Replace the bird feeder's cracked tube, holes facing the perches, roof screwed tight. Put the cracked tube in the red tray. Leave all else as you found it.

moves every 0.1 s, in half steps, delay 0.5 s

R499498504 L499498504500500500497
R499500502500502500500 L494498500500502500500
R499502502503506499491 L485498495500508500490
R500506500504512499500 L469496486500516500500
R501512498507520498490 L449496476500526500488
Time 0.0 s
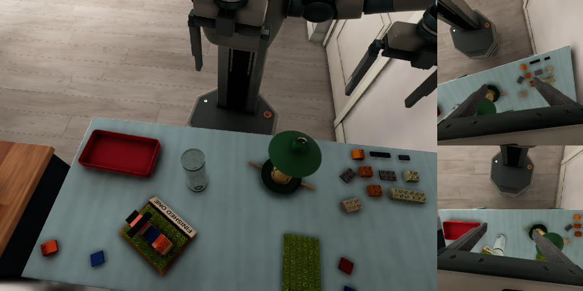C561 R499607358500600500597500475128e418555377 L591614345500600500597500475128e660568388

R504518495508528496500 L431496466500536500500
R506524494510536495490 L419496458500544500488
R509526492513542493500 L412496454498548499500
R509528490513546492490 L410494453497550501489
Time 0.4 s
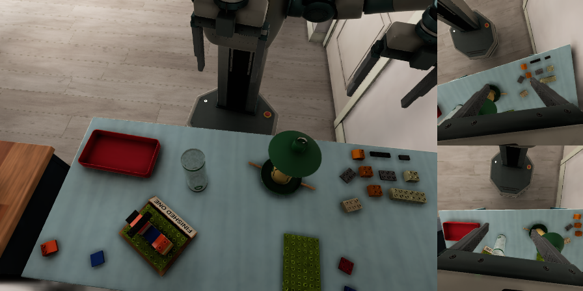C561 R500607358500600501596500473119e418555377 L589614345500600500596500472115e660567388

R511528491513548492500 L410496453497550501500
R511528491512548489490 L408496452499548502490
R512528489512548489500e484520497 L408496452499548502500
R512530489512546489491e482520498 L408496452499548502492
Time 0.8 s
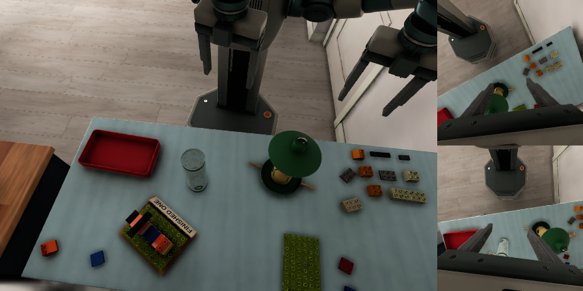C561 R500611356503600506590500457099e418557376 L578613339500600501588500453091e652560381

R512530487510546488500 L412496454497548501500
R512532487509546486493 L419496458497544501500
R513534485509546486500 L433496466498536499500
R514538483507546485494 L451496476500526500500
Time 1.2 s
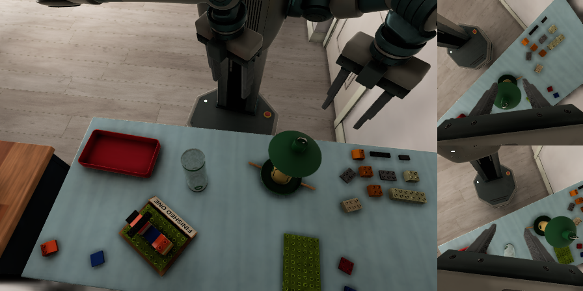C561 R503616354510599512575500434079e417561374 L563613330500600500571500430070e640554370

R514542481507546485500 L470496489500544500500e471502478
R517544480505548485495 L487498496499578502497e491516482
R517548478505548485500 L496498501499612502500e499526483
R515552478503548484500 L499498502499630502500
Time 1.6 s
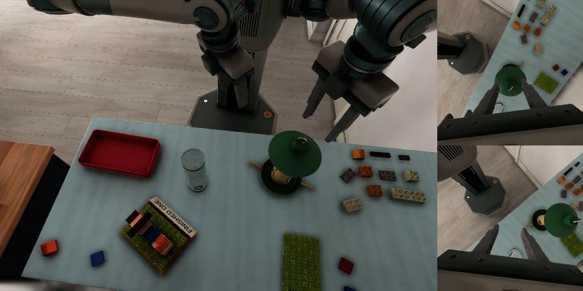C561 R505621352521597514555500416063e413564374 L549613322500600500550500413062e627551361

R517556474503546484500 L499498502500636500500e502534480
R515562471501546484500 L499498502498638499500
R518568470499546483500 L499498504498638499500e500530481
R518572468499546483497 L499498504500638500500
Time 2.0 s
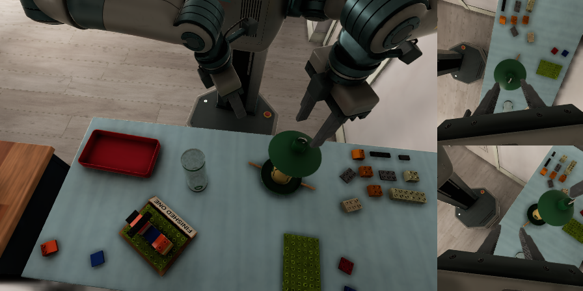C561 R507627349531595511533500406052e409569375 L544612320500600500528500404059e621551356

R517574466497546482497e486534498 L499498504500636500500e497530482
R516576463497546484500 L497498501500636500500
R515572467496544486500 L499498502500636500500e497528484
R513562473496538486500 L499498502500638500500
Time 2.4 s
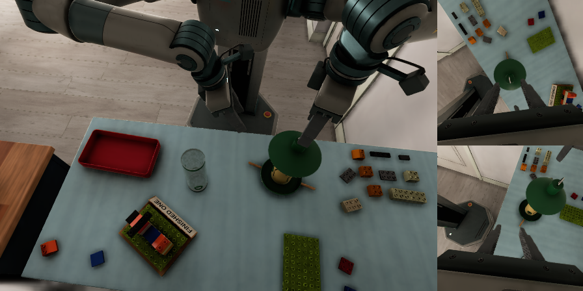C561 R510638343542591501503500400052e404574375 L544612320500600500445500416059e621556353

R510546480497530491500 L499498504500638500500e496524486
R506530487496520492500 L499498504500638500500
R504518493497512495500 L499498504500610500500
L499498502500566500500
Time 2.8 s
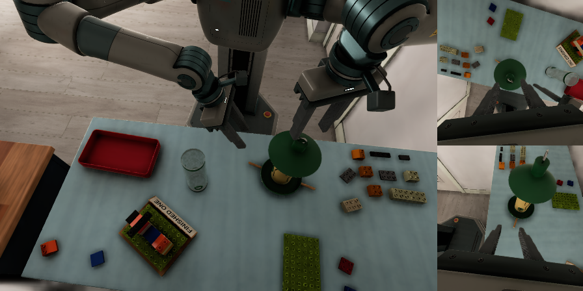C561 R513650338548587490479500402049e402580375 L544612320500600500404500471059e621561351

L499498502500528500500
hold
L499498504
hold
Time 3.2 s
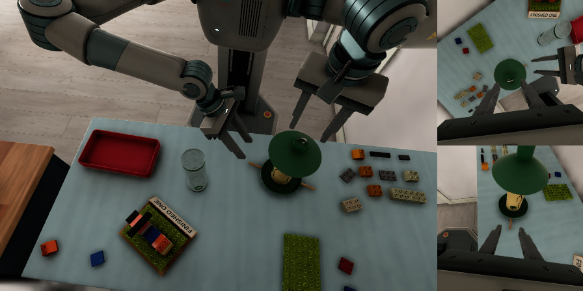C561 R515659333551584478460500408049e402583373 L544612320500600500418500557059e621565348

hold
hold
R497496503 L496496505
hold
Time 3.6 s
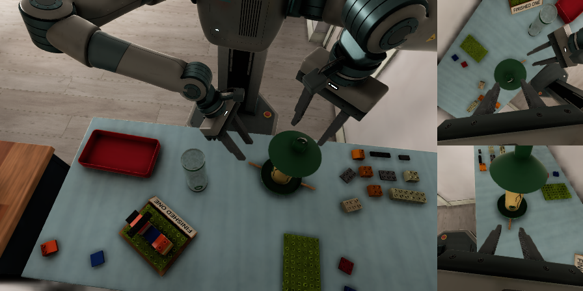C561 R515660333551583477459500409049e402585373 L544612320500600500431500572059e621568347

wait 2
R499500502500500500497
R504506501 L499504502500504500500
R511516499500500500487 L499512504500508500495
R521534494 L499528504500518500500
R531550489500500500494e535532475 L499544502500526500500e506524494
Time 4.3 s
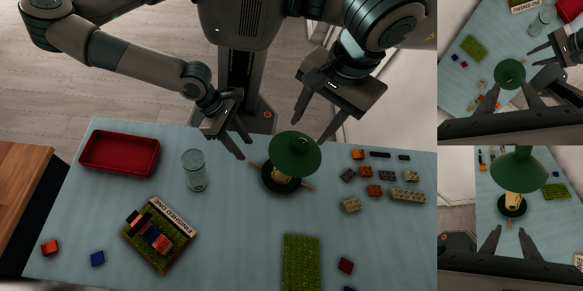C561 R515660333551583477459500409049e402584374 L544612320500600500430500572059e621567347

R536562486 L499556502499530502500
R536562486 L500562500499528502500
R533554487 L499558502500526500500
R528546490 L497552501500522500500
